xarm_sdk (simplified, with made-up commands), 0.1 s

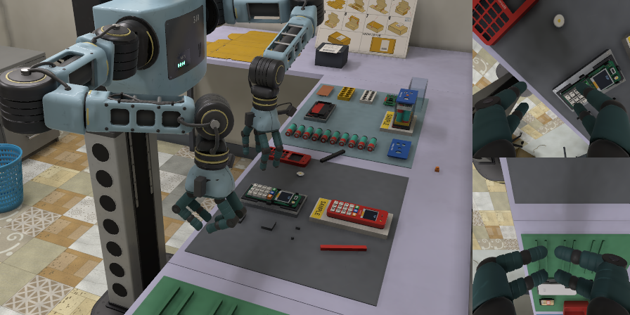R 372 -418 927, 0 -12 -99, 100 0 0, 7, tips 19 -12 110, 19 12 109, -19 12 109, -19 -12 109. L 332 -30 883, -2 -5 -100, 76 -65 1, 72, tips 19 44 131, 19 -44 131, -19 -44 131, -19 44 131. Base. Camera 713 -1099 1492, -34 81 -48, 92 39 0
right.set_servo_cartesian([371.9, -418.3, 927.1, -179.8, 7.1, 90.1])
right.set_gripper_position(57)
right.move_thumb(18.6, -12.0, 109.5)
right.move_index(18.6, 11.7, 109.2)
right.move_middle(-18.6, 11.6, 108.6)
right.move_ring(-18.6, -12.1, 109.2)
left.set_servo_cartesian([331.8, -30.3, 883.0, 179.4, 2.9, 49.4])
left.set_gripper_position(546)
left.move_thumb(18.6, 44.0, 131.1)
left.move_index(18.6, -43.9, 131.3)
left.move_middle(-18.6, -44.5, 131.3)
left.move_ring(-18.6, 44.3, 131.4)
base.move(0.0, 0.0, 0.0)

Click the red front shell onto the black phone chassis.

right.set_servo_cartesian([372.0, -418.3, 927.1, -179.8, 7.2, 90.1])
right.set_gripper_position(60)
right.move_thumb(18.6, -12.8, 109.3)
right.move_index(18.6, 11.8, 109.1)
right.move_middle(-18.6, 11.1, 108.4)
right.move_ring(-18.6, -11.6, 109.0)
left.set_servo_cartesian([337.9, 8.4, 882.4, 179.8, 2.6, 82.2])
left.set_gripper_position(520)
left.move_thumb(18.6, 43.5, 131.1)
left.move_index(18.6, -42.9, 131.3)
left.move_middle(-18.6, -42.5, 131.4)
left.move_ring(-18.6, 42.5, 131.5)
